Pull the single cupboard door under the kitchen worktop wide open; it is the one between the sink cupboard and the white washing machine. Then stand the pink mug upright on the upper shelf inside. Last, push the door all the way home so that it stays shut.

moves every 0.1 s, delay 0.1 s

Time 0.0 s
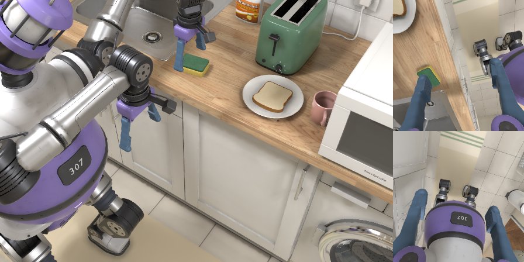C549 R470712431500600500445500416100e417671373 L498716506500600500445500417100e461674576

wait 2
L502501502499498500500
L506503505499496500500
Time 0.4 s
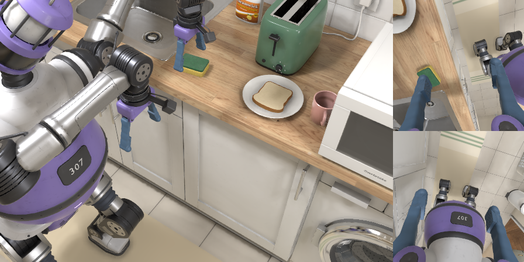C549 R470712431500600500445500416100e417671373 L498716506500600500445500416100e461675577

L509505509498493499500
L512507511497491499500
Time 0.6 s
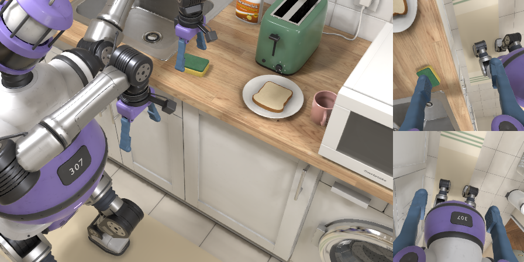C549 R470712431500600500445500416100e417671373 L500717508500600499449499414100e461677578

L515510513497489499500
L518514514497487499500e504524511
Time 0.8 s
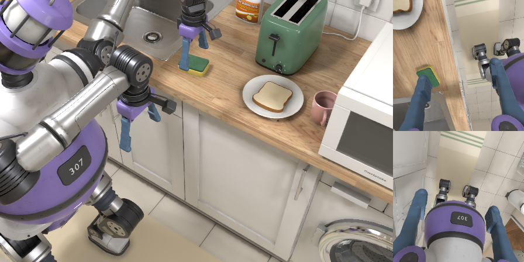C549 R470712431500600500445500416100e416671373 L503719511501600496455497411100e461681580

L520518514496485499500e507531512
L521522514496484500500e508532510
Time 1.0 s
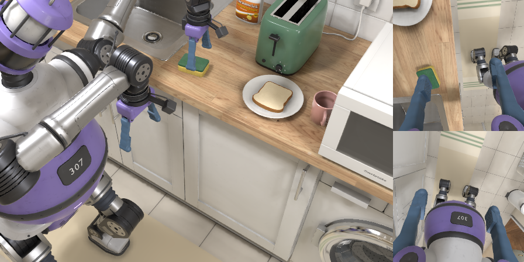C549 R470712431500600500445500417100e416671373 L507722514503600493465495406100e463688583

L522525512497484501500e510533508
L522529507497484501500e513537505
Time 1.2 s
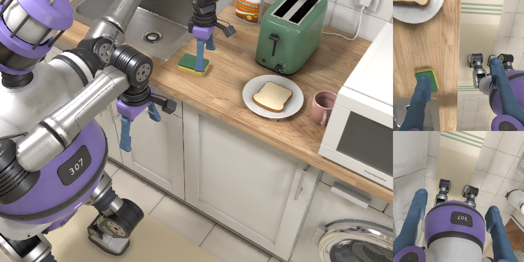C549 R470712431500600500445500416100e416671373 L512728517503599490478491403100e465696585

L522532502498485501500e516538501
L522534496499485501500e519535496
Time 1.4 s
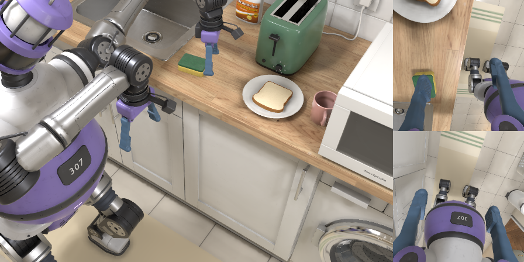C549 R470712431500600500445500416100e416671373 L517734518504599488490488401100e468704585

L522535489500486500500e523535492
L522534482501488499500e526533485
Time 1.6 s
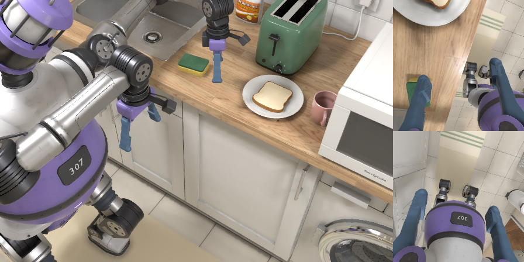C549 R470712431500600500445500416100e416671373 L522742517504599488501488401100e473712584

L521531476503489498500e529530480
Re500500500 L519528471504490497500e529524476
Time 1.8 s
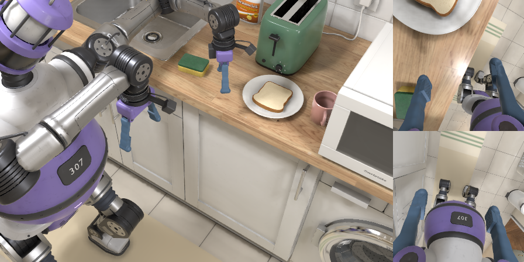C549 R470712431500600500445500417100e416671373 L525748514505599488508488401100e477715582

L518523467504492495500e529516473
L519518464505493493500e530511468
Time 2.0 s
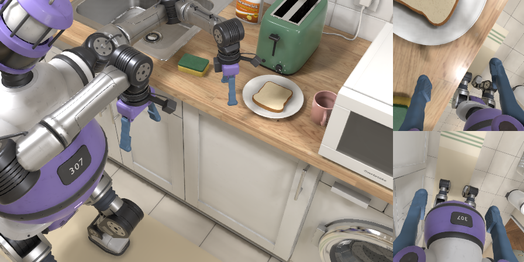C549 R470712431500600500445500417100e417671373 L530754508507599492516491402100e483721577

L517514463506494491500e528504467
L516508464507495489500e525499468
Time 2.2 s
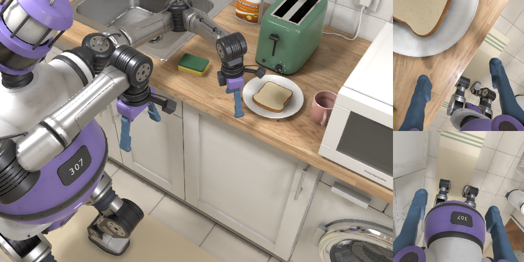C549 R470712431500600500445500417100e416671373 L535759498514599498522495403100e493724566

L515502466506496488500e523495466
L514498468506496487500e519493470
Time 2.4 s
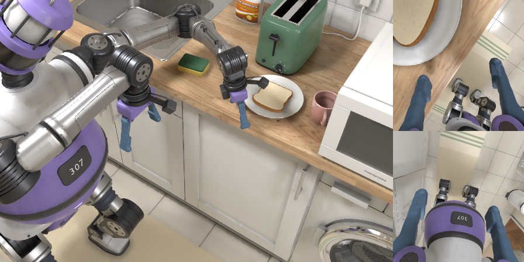C549 R470712431500600500445500416100e416671373 L539760490522597504525498403100e499723558

L513495471505497486500e516490471
L512492474504498486500e513488474
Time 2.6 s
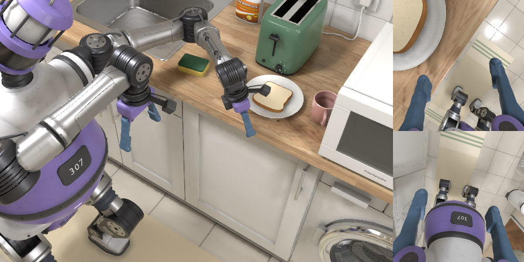C549 R470712431500600500445500416100e417671373 L542760483532594510528500404100e503721551

Re500501500 L511491478504498487500e510486477
L509490482503498488500e508488479
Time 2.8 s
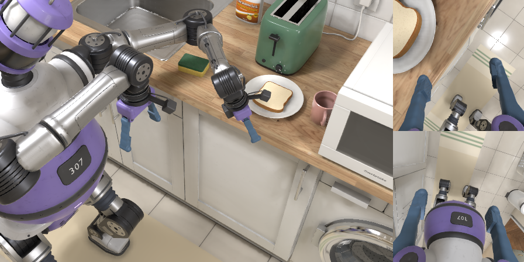C549 R470712431500600500445500416100e417671373 L545758477541590513529501404100e505718546

L508490485502498490500e506490483
L506492489502499492500e504489486
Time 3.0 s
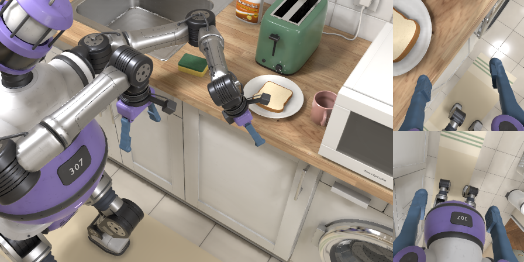C549 R470712431500600500445500416100e417670373 L547756474548586516531500405100e507715542

L504494493502500494500e502493493
L502496496e501497496
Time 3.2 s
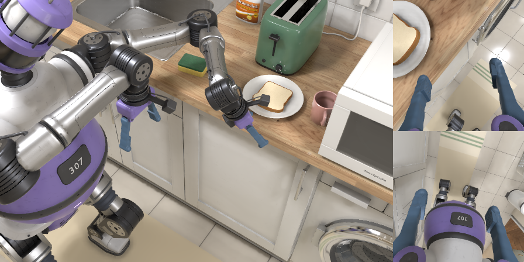C549 R470712431500600500445500417100e417671373 L548754471553583518532501405100e507714540

L501498498500500499500
hold
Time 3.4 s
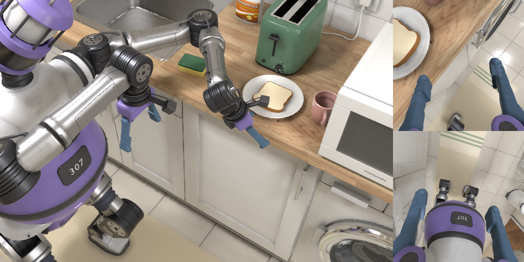C549 R470712431500600500445500416100e417671373 L549753471554582519532500405100e507713540

hold
hold
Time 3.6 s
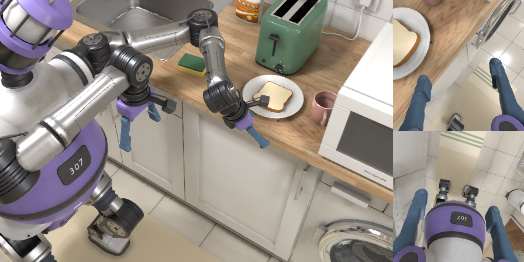C549 R470712431500600500445500416100e417671373 L549753471555582519532500405100e507713539

R496500497 L507513494500500499460
R492500492 L514528486500500498460
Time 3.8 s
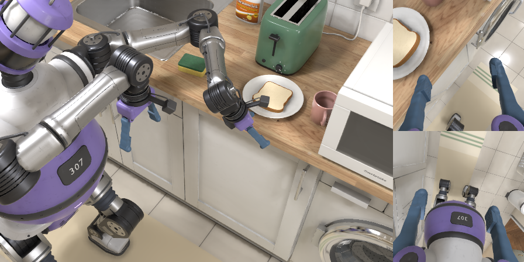C549 R469712431500600500445500417100e416671372 L550755470555581518532500405100e508714538

R486500485 L520537482500499498460
R480500480 L523541482500499498460
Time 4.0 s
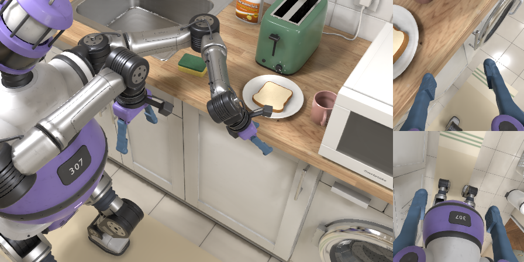C549 R466712428500600500445500417100e414671368 L554764466556581519533500405061e509718534

R473500474 L525543485501500497480e504514478
R469500470 L527544487501500497500
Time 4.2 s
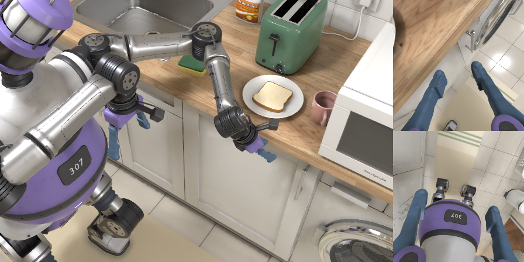C549 R460712422501600500445500416100e409672362 L560774462557580520533500406041e510721529

R466499466e468501467 L528543489500500497500
R465499465e464501468 L529543492500500497500
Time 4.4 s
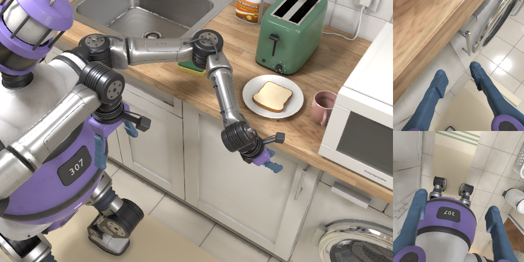C549 R453712414501600500445501417100e402672354 L566783460558578521533500406041e511725524

R465500467 L532542494500500497500
R467500468 L534541497
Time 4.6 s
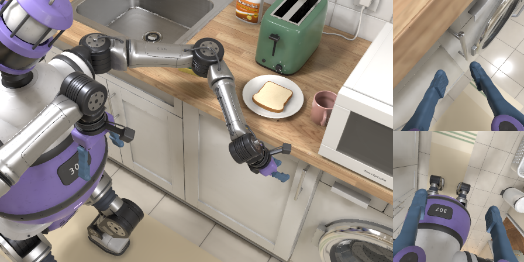C549 R445712407501600500445501416100e394673347 L573793459560577522534500406041e511730518

R472500472 L534536500500500498500
R476500477 L533530503500500497500
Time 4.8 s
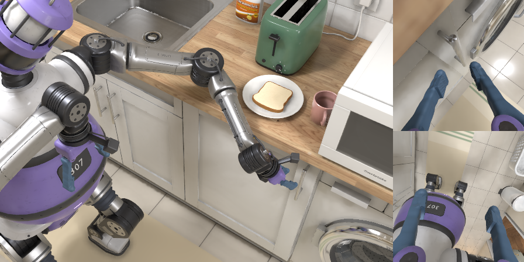C549 R439712400501600500445501417100e387676342 L581801459560576522534501406041e510734513

R483500484 L530522505
R490500490e488501495 L526514506
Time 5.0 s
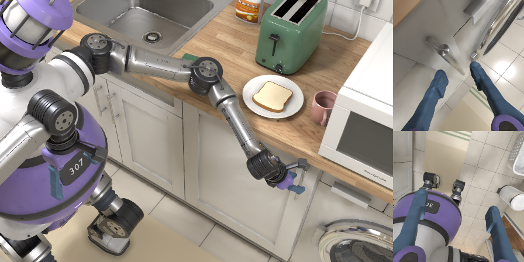C549 R435712396501600500445501417100e383677339 L588807460561576523534500406041e509738508

L515506504
R499499499 L505501502
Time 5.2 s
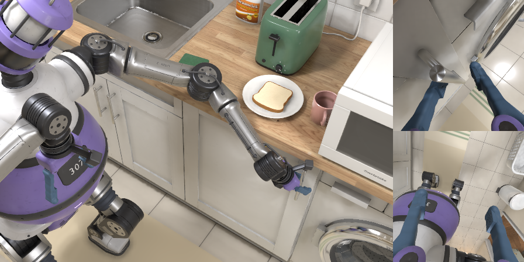C549 R434712395500600500445500416100e381677338 L591808461562576522534500406041e508739506

hold
R500500500 L500500501500500500460
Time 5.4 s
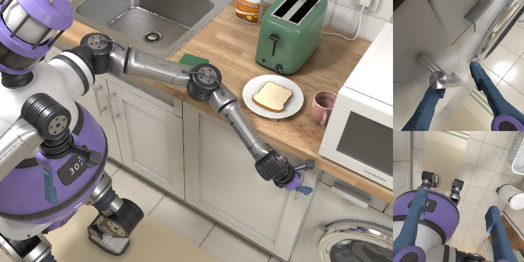C549 R434712395500600500445500417100e381677338 L592808461562575522534500406041e508739506

hold
hold
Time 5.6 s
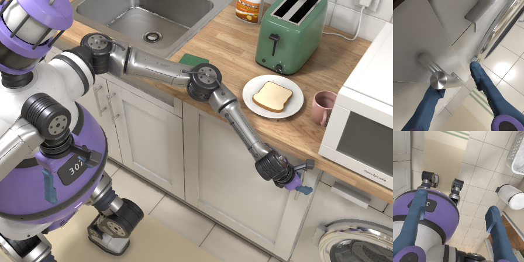C549 R434712395500600500445500416100e381677338 L591808461562576522534500406031e508739506

hold
hold
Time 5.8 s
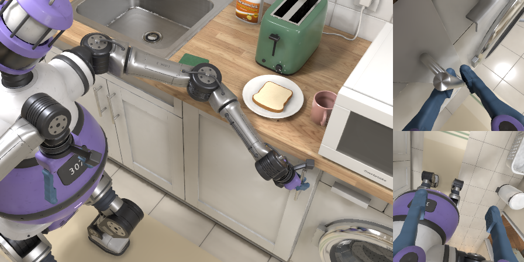C549 R434712395500600500445500416100e381677338 L592809462562575522534500406004e508739506

hold
L499499498
hold
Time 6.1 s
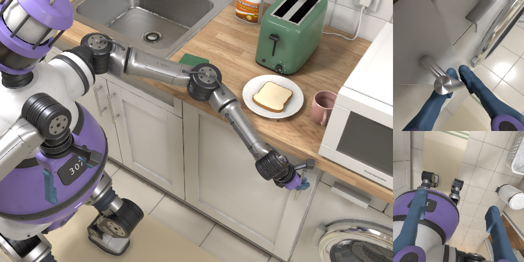C549 R434712395500600500445500417100e381677338 L592809462562575522534500406004e508739506

hold
L492499492500502500500
L485498485500504500500
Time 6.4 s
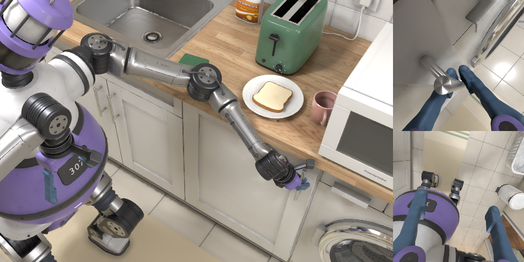C549 R434712395500600500445500417100e381677338 L592809461562575522534500406004e508739507

L478498478500506501500e501495502
L472499473500509501500e502495501
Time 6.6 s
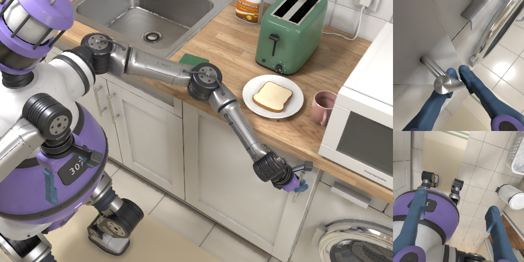C549 R434712395500600500445500417100e381677338 L589809458563575520530500405004e509738507

L464499466500511502500e500496503
L458499464500513502500e501496501
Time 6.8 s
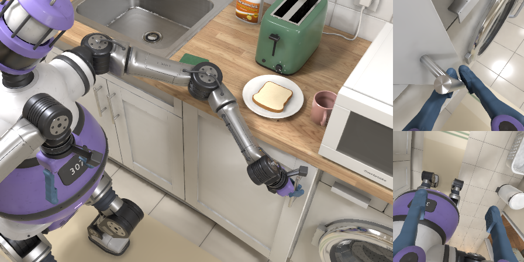C549 R434712395500600500445500417100e381677338 L585809453564575517525500403004e509738507

L455499465500514502500
L456499468500515502500
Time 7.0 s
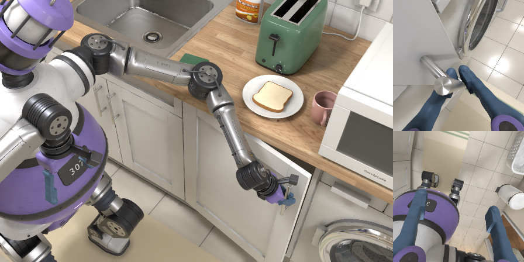C549 R434712395500600500445500416100e381677338 L574809442565576508513500401004e509737506

L454499471500515502500
L453499473500515501500e500499501
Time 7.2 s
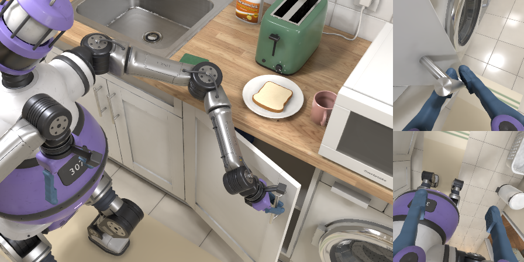C549 R434712395500600500445500416100e381677338 L565809434564577501502499400004e509738506

L451499476501516501500e501496499
L450499478501517502500
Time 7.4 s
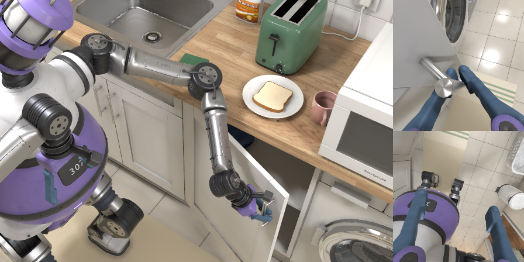C549 R434712395500600500445500416100e381677338 L554809428564577493490499400004e509737505

L449499481501517502500
L449499484501517502500
